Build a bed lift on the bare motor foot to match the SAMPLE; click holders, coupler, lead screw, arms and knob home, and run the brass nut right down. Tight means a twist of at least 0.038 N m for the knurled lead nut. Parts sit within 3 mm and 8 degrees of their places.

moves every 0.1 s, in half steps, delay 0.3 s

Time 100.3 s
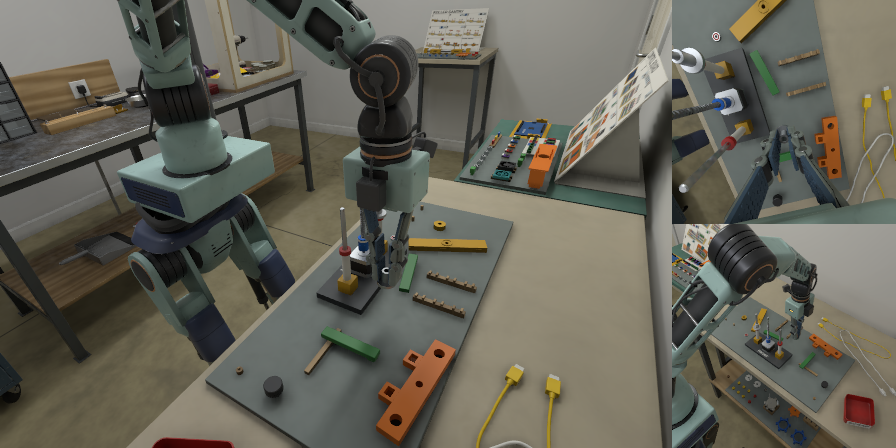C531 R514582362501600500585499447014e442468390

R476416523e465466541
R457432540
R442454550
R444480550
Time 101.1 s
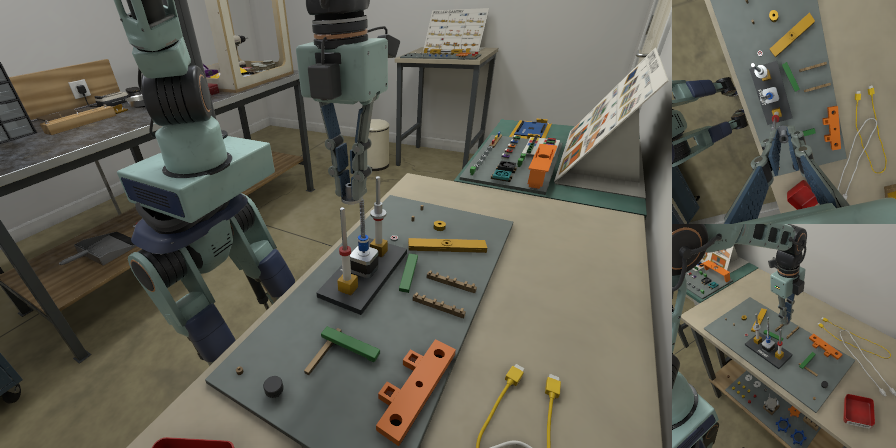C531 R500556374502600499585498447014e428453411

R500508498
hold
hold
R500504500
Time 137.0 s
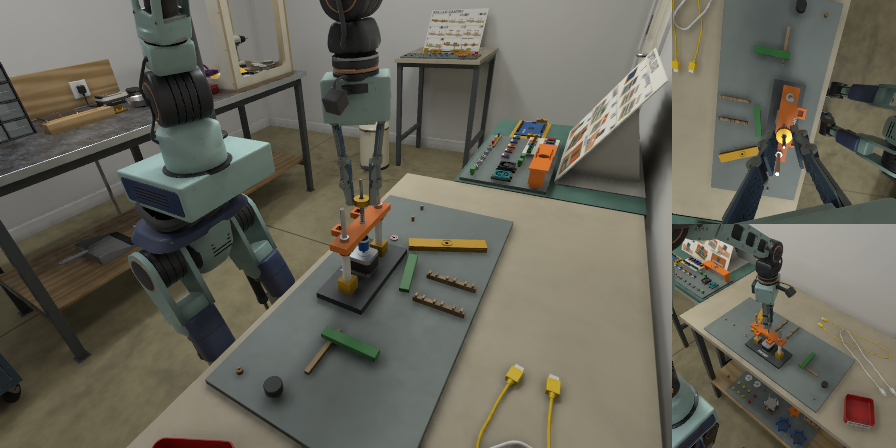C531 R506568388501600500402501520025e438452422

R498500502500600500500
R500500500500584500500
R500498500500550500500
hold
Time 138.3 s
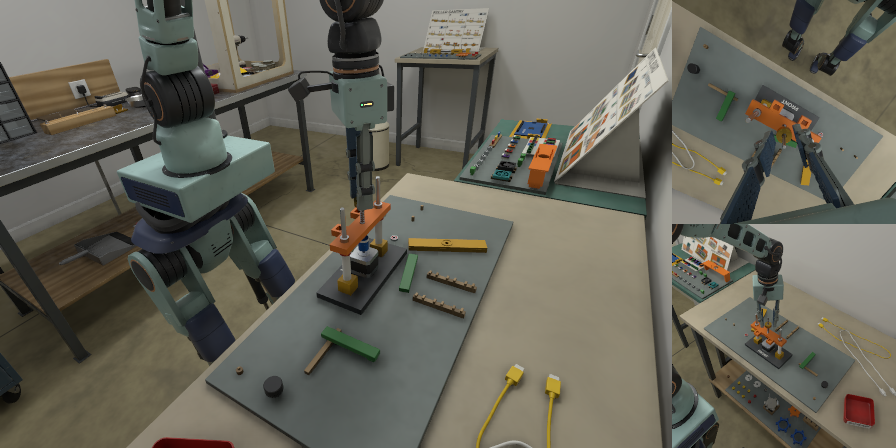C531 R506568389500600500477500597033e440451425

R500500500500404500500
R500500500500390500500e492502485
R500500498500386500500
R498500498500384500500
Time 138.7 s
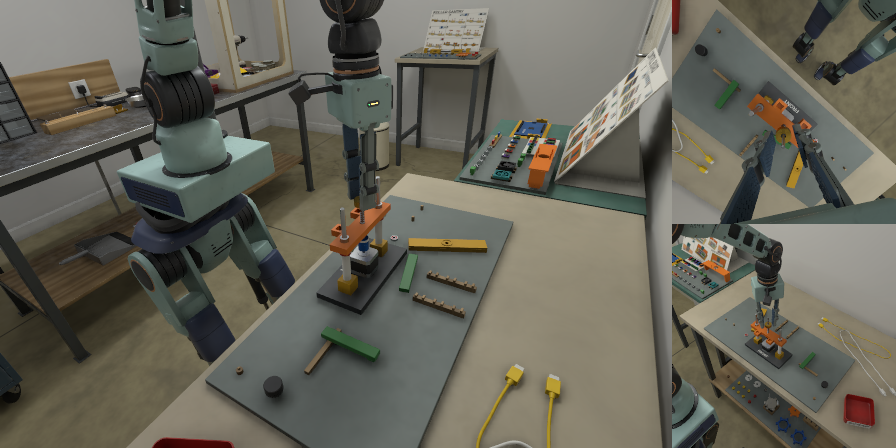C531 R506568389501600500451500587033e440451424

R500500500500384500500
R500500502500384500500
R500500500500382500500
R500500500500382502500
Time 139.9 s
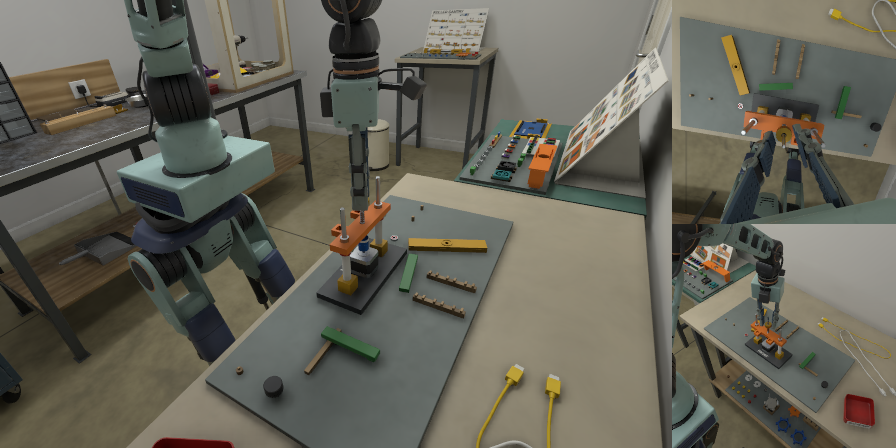C531 R506568389500600500500500400033e435453416

R500500500500384500500
R500500498500386500500
R500500500500394500500
R500500500500414500488
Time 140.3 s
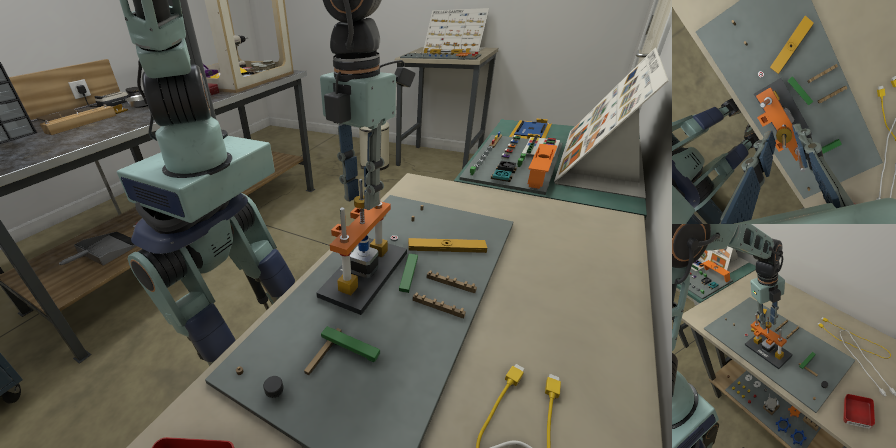C531 R506568389500600500583500445033e432454410

R500500500500450500500
R500500500
R500500500500498500500
R500500500500506500500
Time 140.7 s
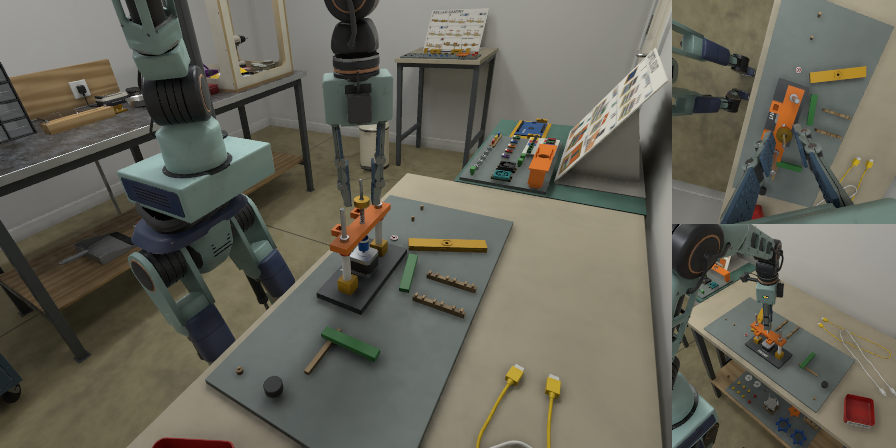C531 R506568389501600500600499509033e430456406

R500500500500538500494
R500502500500572500500
R500502500500598500500e511492522
R500502500500610500500
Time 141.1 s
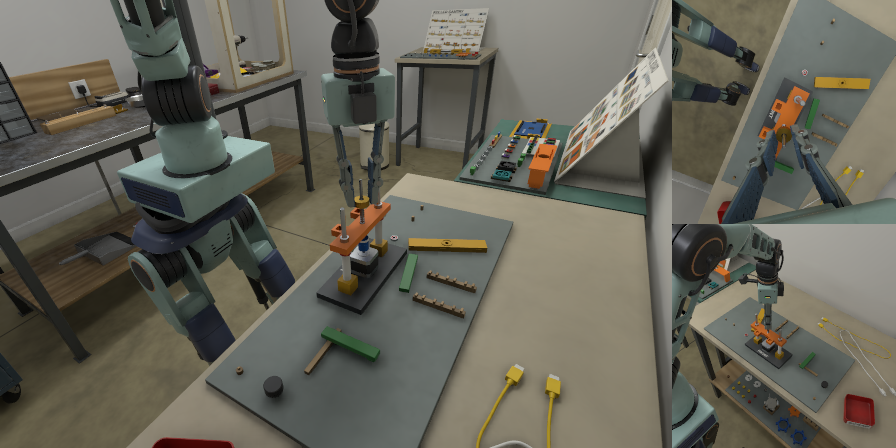C531 R506568389501600500599499512025e430456406

R500502500500616500500
R500502500500616500500
R500502500500614500500
R500502500500616500500
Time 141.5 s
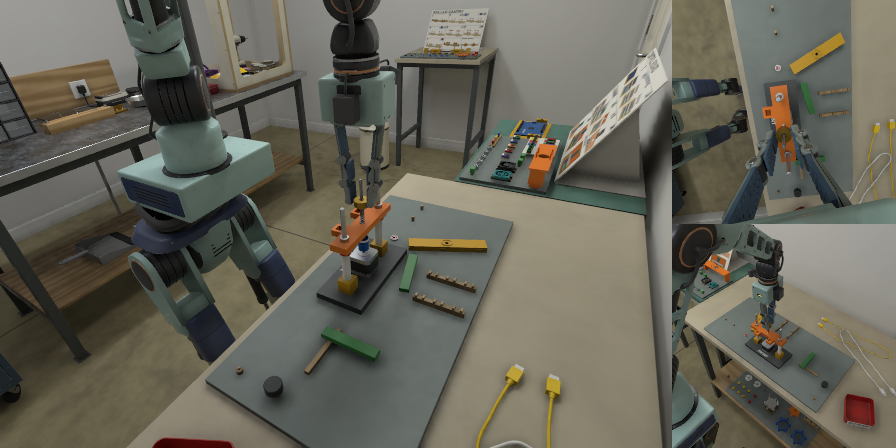C531 R506568389501600500587500450025e432454410

R500502500500618500500
R500502500500614500500
R500502500500618500500
R500502500500616500500
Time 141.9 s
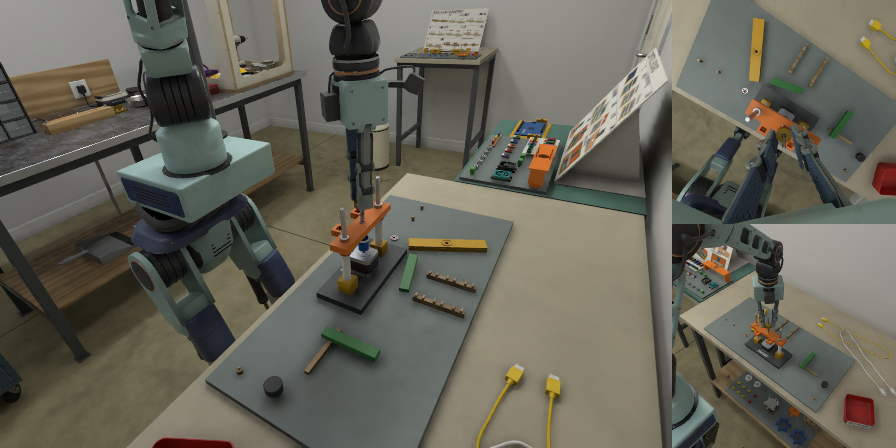C531 R506569389501600500515500401025e435453415

R500502500500614500500e505498507
R500502500500616500500
R500502500500616500500
R500502502500618500500
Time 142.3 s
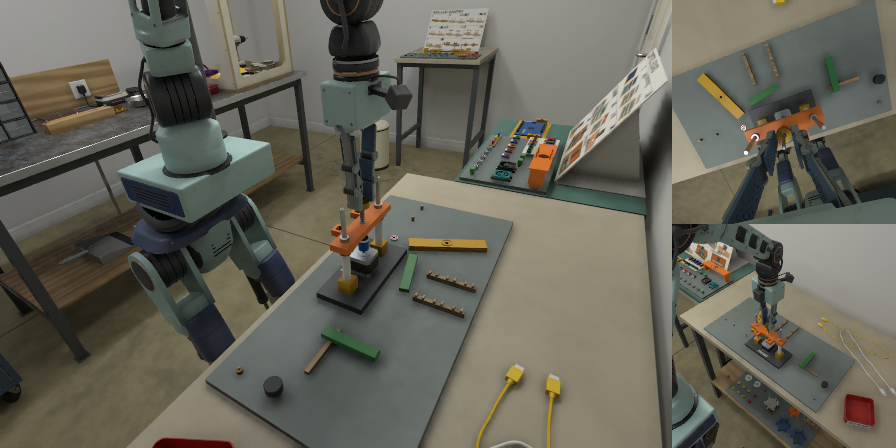C531 R506569389501600500426501433025e437452419

R500502500500618500500
R500502500500618500500
R500502500500616500500
R500502500500614500500
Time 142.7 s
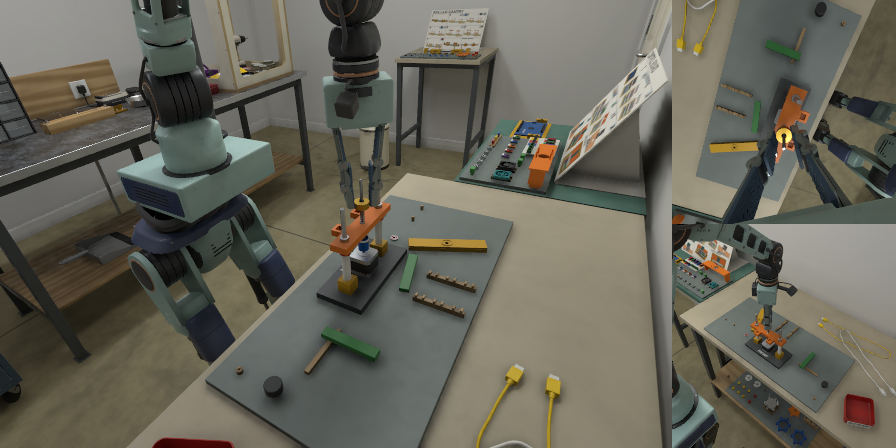C531 R506569389501600500401501515025e439452422

R500502500500604500500
R500502500500590500500
R500502500500552500500
hold
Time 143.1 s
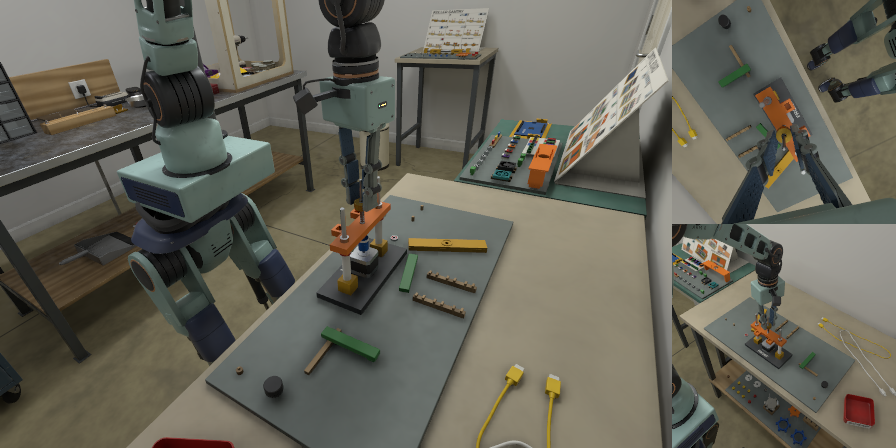C531 R506570389501600500438501579025e440452424

hold
hold
R500500500500500502515
R500500500500500502508
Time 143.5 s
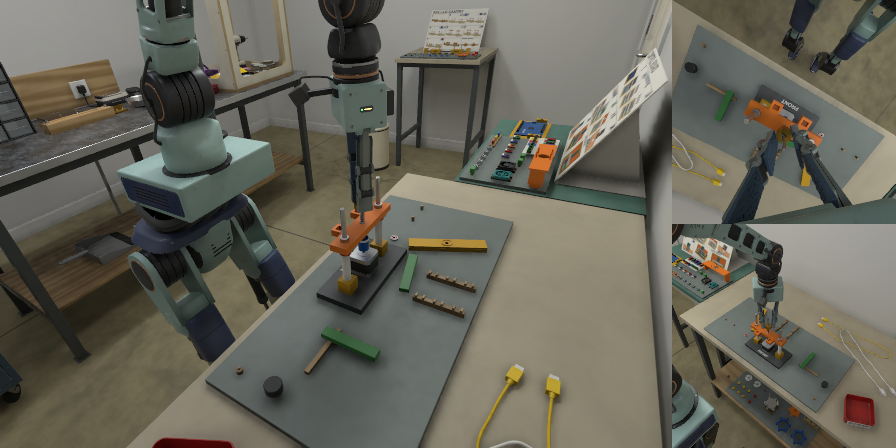C531 R506570389501600500477500597025e441452425

R500500500500500500500
hold
R500500500500480500500
R500500500500446500500
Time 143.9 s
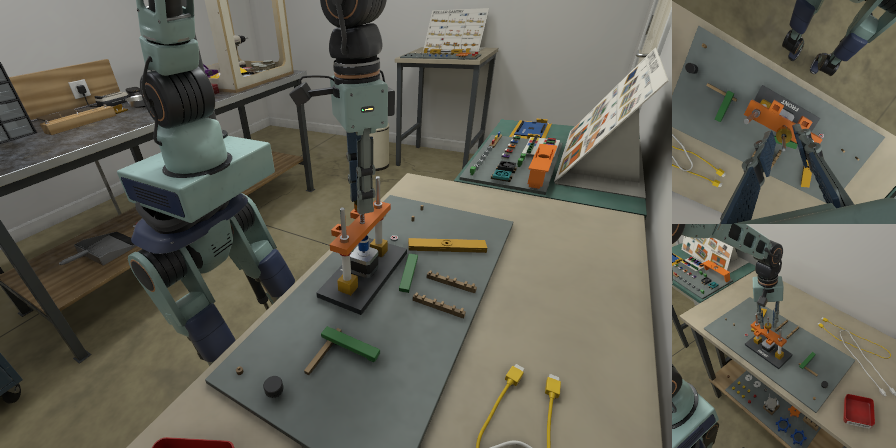C531 R506570389500600500477500597033e441452425

R500500500500414500500e492502487
R500500500500396500500
R500500498500386500500
R500500500502382500500
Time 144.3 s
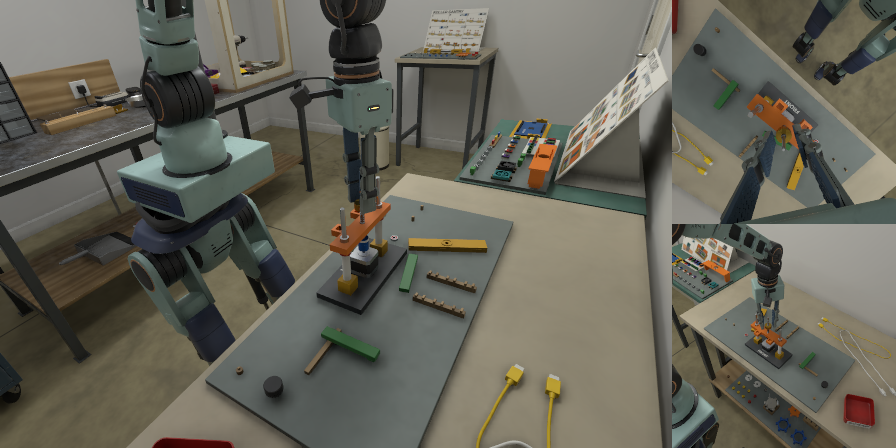C531 R506570389500600500451500587033e441452424

R500500500502384500500
R500500500500382500500
R500500500500384500500
R500500500500384500500
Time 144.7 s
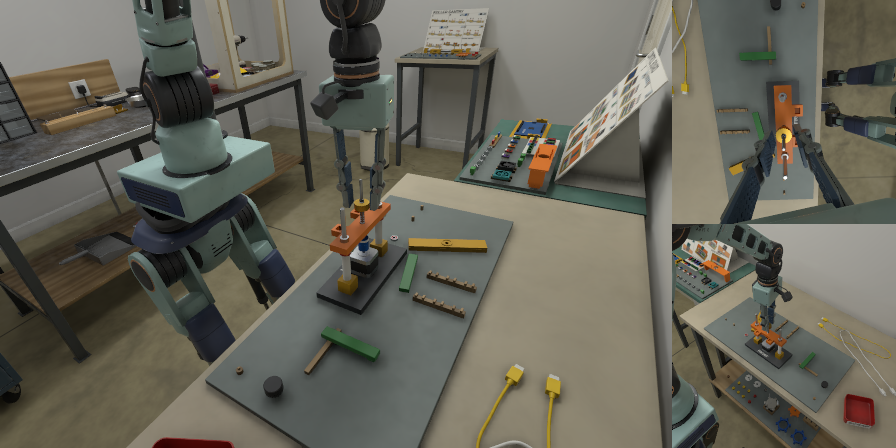C531 R506570389500600500402500520033e439452421

R500500500500382500500e489502482
R500500500500384500500
R498500500500384500500
R500500500500386500500
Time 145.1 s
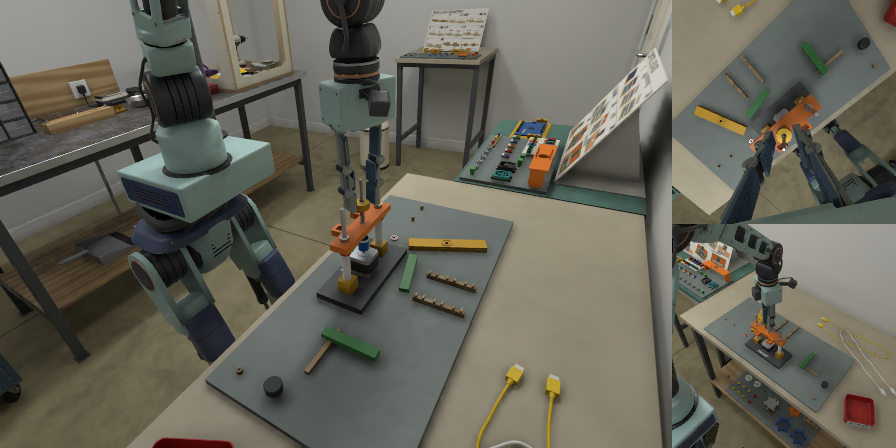C531 R506570389501600500422500437033e438452419

R500500500500384500500
R500500500500384500500
R500500500500382500500e488506474
R500500500500384500500
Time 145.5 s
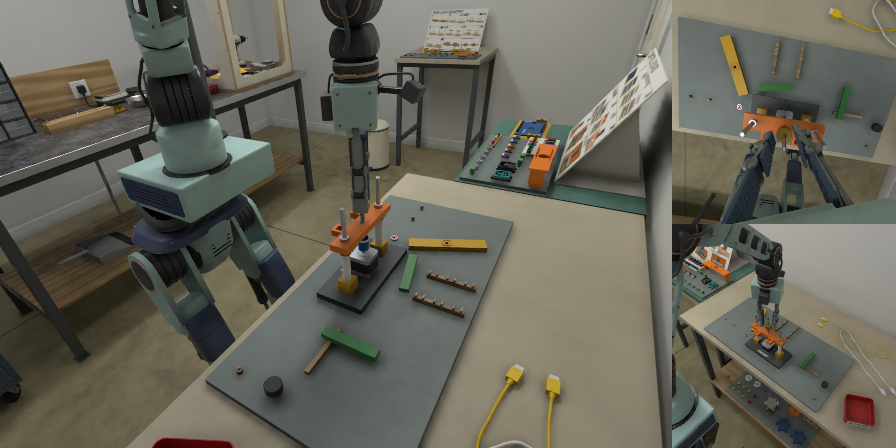C531 R506570389501600500499500400033e436453416

R500500498500384500500
R500502500500384500500
R500500500500392500500
R500500500500402500500e487512468
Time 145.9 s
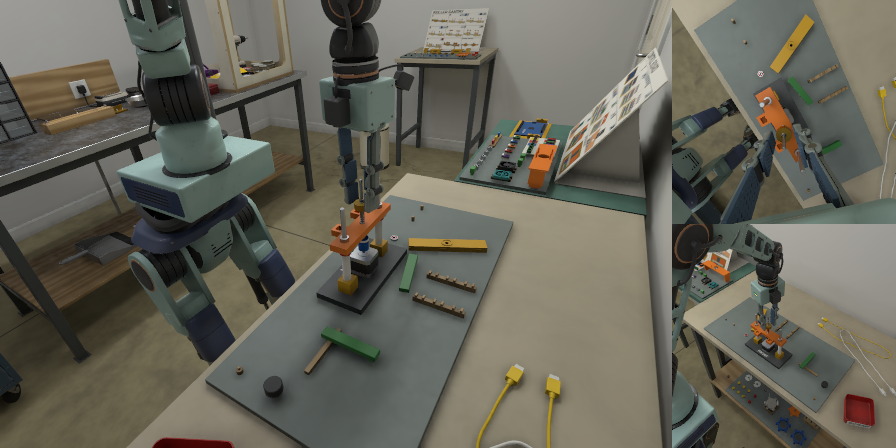C531 R506569389501600500578499437033e433454411

R500500500500430500488
R500500500500468500500
hold
hold
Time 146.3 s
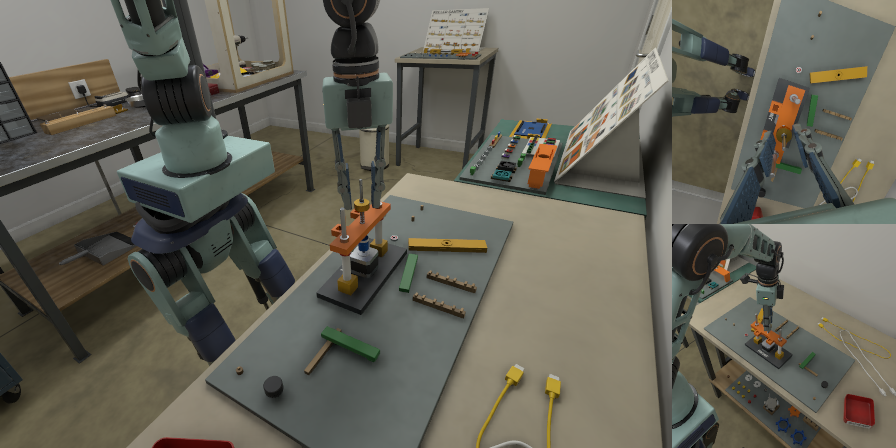C531 R506569389501600500600499509033e430456405

R500500500500520500500
R500502500500556500495
R500502500500586500500
R500502500500606500500
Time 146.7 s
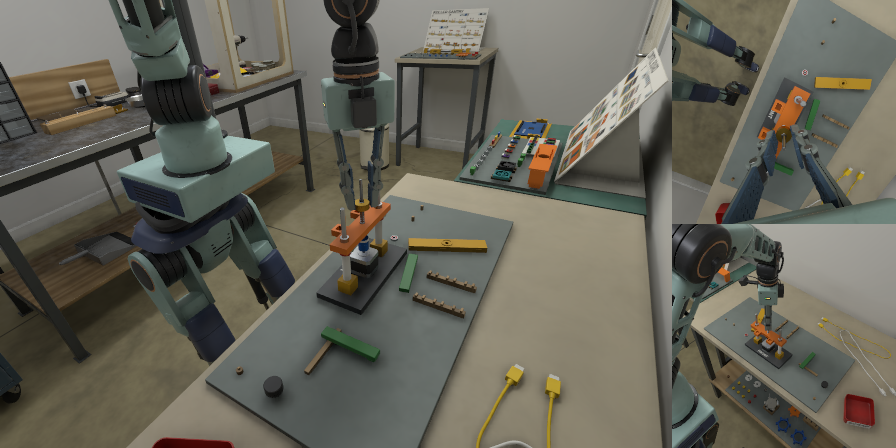C531 R506569389501600500599499511025e430456404

R500502500500614500500
R500502500500616500500
R500502500500614500500
R500502500500618500500
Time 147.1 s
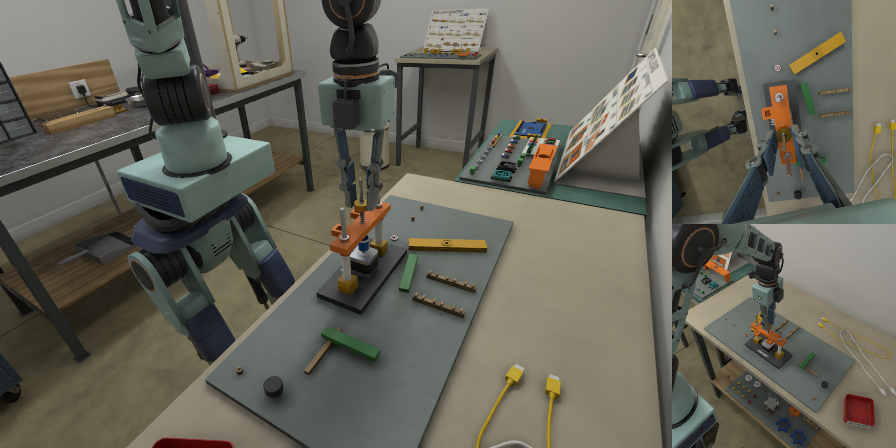C531 R506570389501600500580499440025e433454410

R500502500500618500500
R500502500500618500500e508498511
R500502500500614500500
R500502500500618500500
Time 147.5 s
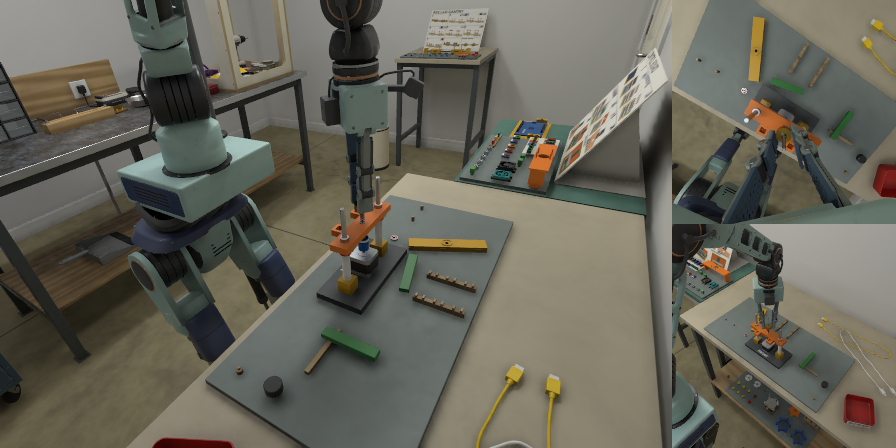C531 R506570389501600500504500400025e436453416

R500502500500618500500
R500502500500616500500
R500502500500618500500
R500502500500616500500
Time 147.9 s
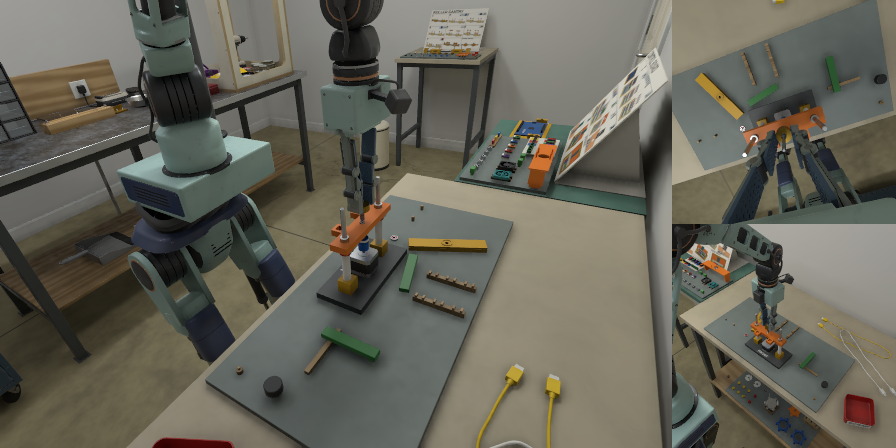C531 R506570389501600500434500425025e437452418

R500502500500618500500
R500502500500616500500
R500502500500616500500
R500502500500616500500
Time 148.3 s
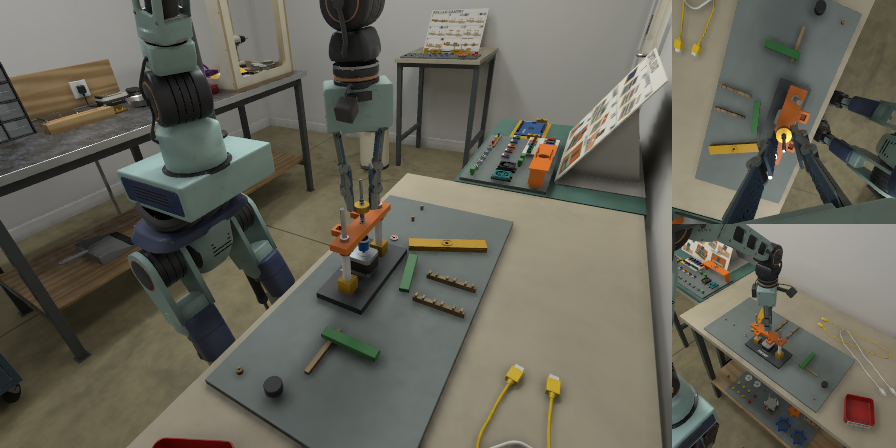C531 R506571389501600500400501504025e439452421

R500502500500612500500e504502503
R500502500500600500500
R498502500500570500500
R500502500500530500500
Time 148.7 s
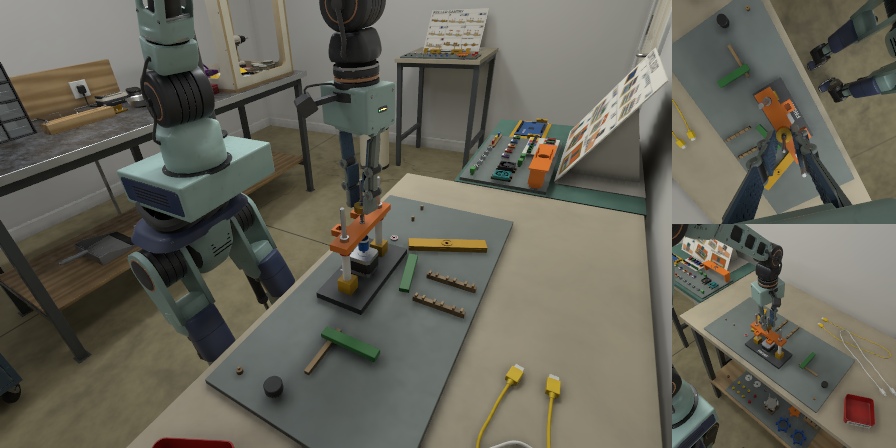C531 R506571389501600500447500585025e441452423

R500502500500508500500
hold
hold
R500502500500500500515
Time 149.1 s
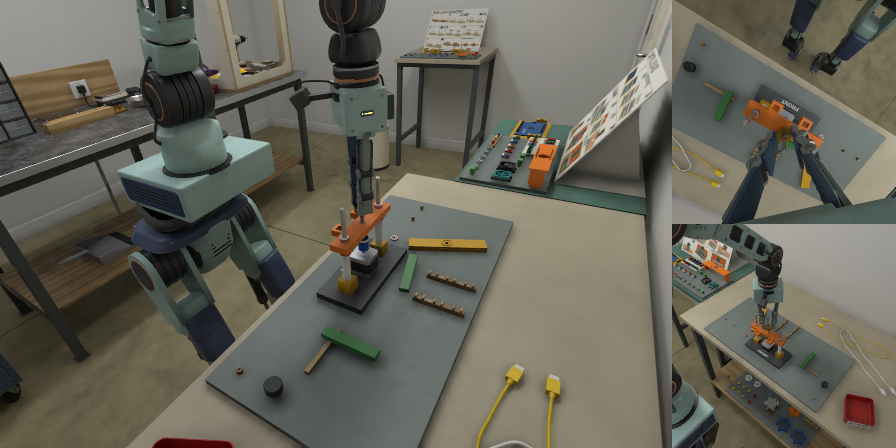C531 R506571389501600500477500597025e441452424

R500502500500500500508
R500500500
hold
R500498500500480500500
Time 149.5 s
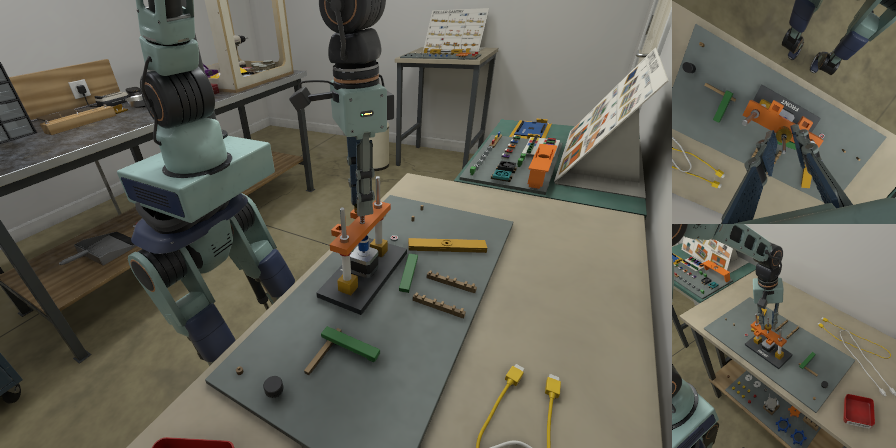C531 R506571389501600500477500597034e441452424

R500500500500444500500
R500500500500414500500
R500500500500396500500
R500500500500386500500
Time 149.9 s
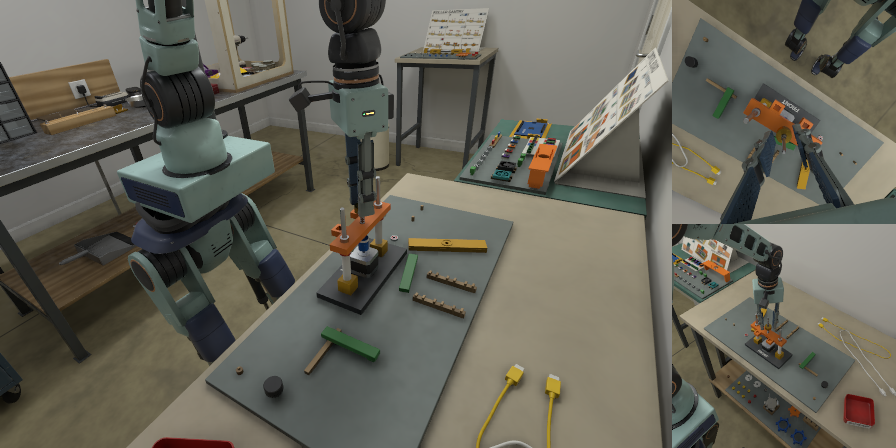C531 R506571389501600500458500591033e441452423

R500500500500384500500
R500500500500384500500
R500500500500382500500
R500500500500382500500e491502482
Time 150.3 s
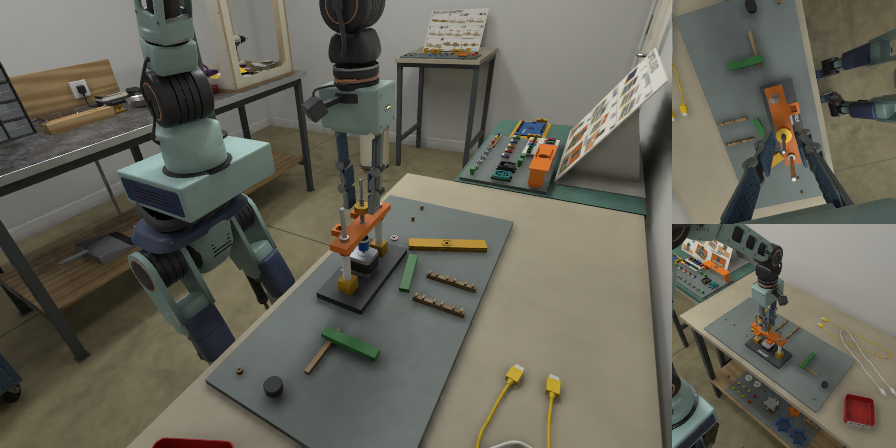C531 R506571389501600500405501531033e440452422

R500500500500384500500
R498500500500382500500
R500500500500382500500
R500500500500384500500
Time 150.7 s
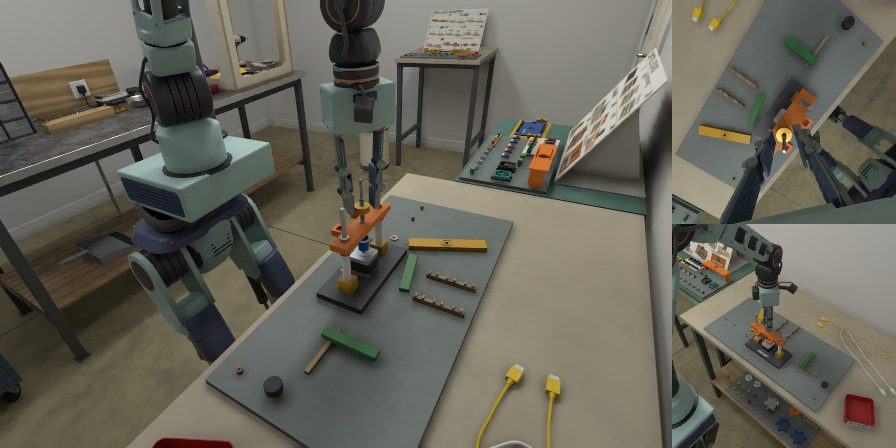C531 R506571389501600500410501456033e438452419

R500500500500382500500
R500500500500384500500e490506476
R500500500500386500500
R500500498500384500500
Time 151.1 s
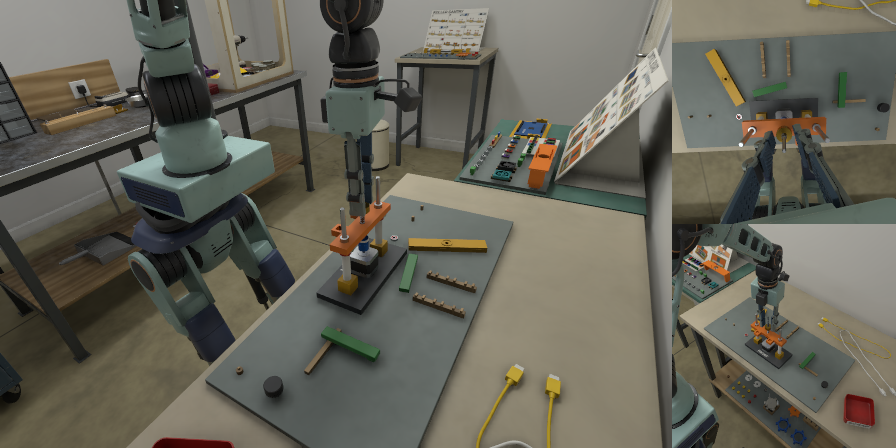C531 R506571389501600500478500402033e437453416

R500500500500382500500
R500502500500384500500
R500500500500384500500e485512467
R500500500500392500500
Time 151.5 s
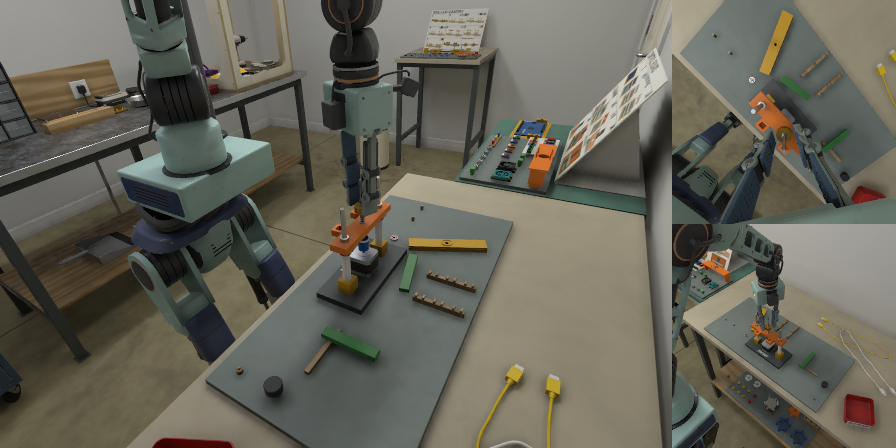C531 R506571389501600500570500428033e434454411

R500500498500404500500
R500500500500430500488
R500500500500468500500
hold
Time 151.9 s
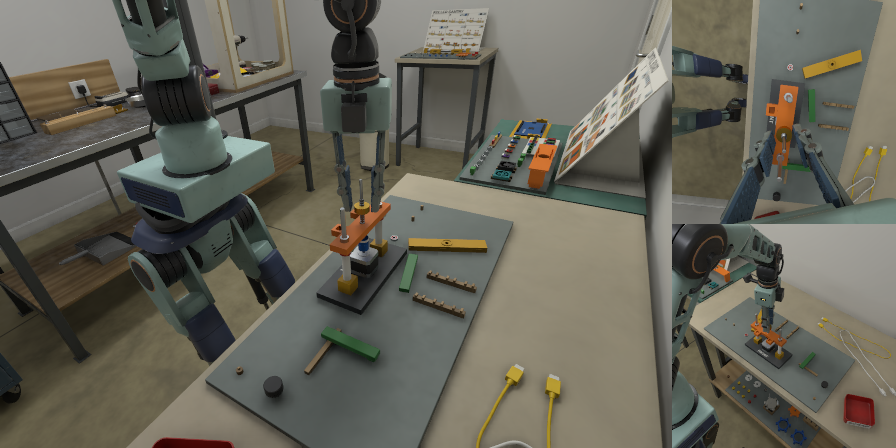C531 R506571389501600500600499502033e431457404

hold
R500502500500520500500
R500502500500556500495
R500502502500586500500
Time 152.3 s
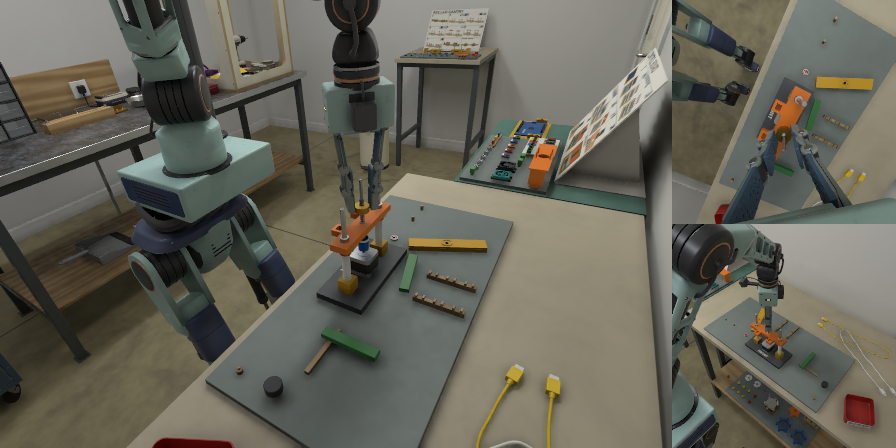C531 R506571389501600500599499517025e430457403

R500502500500604500500
R500502500500614500500
R500502500500616500500
R500502500500616500500
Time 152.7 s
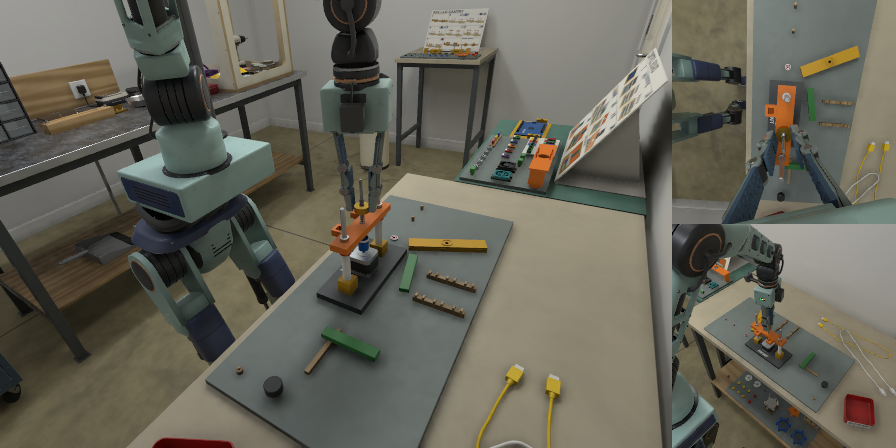C531 R506571389501600500595499469025e432456406

R500502500500616500500e510496516
R500502500500616500500
R500502500500616500500
R500502500500616500500
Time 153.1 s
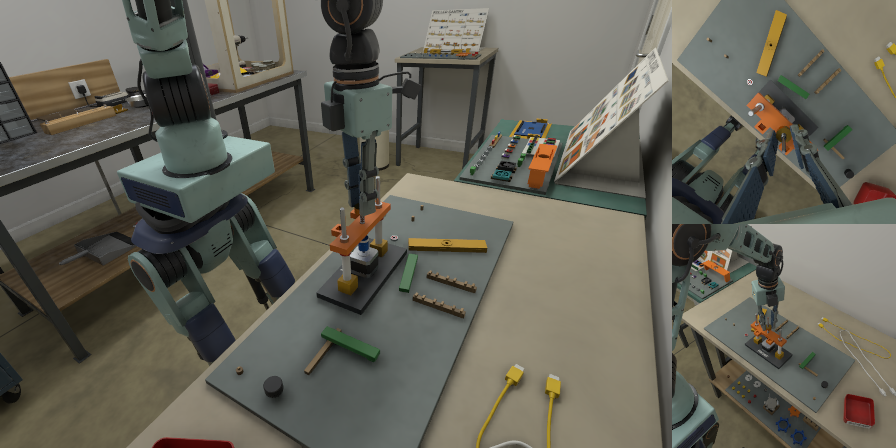C531 R506571389501600500537500407025e435454413

R500502500500614500500
R500502500500614500500
R500502500500618500500
R500504500500616502500
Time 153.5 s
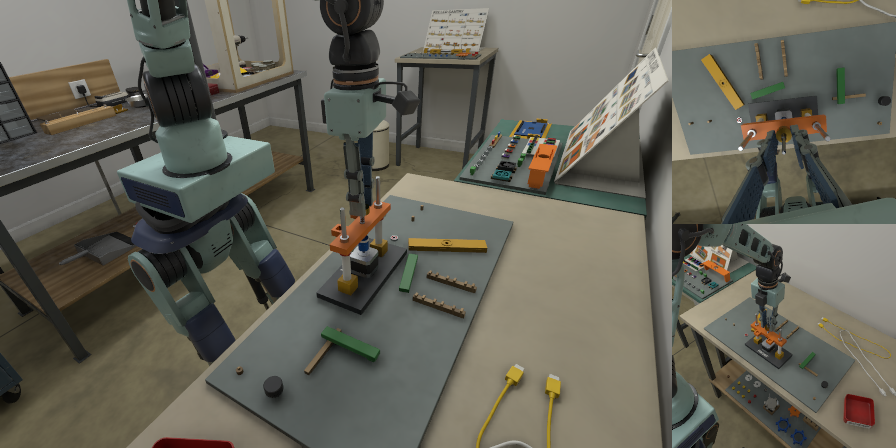C531 R506572389501600500443501418025e438453417

R500502500500614500500
R500502500500616500500
R500504500500618500500
R500504500500618500500e505500505
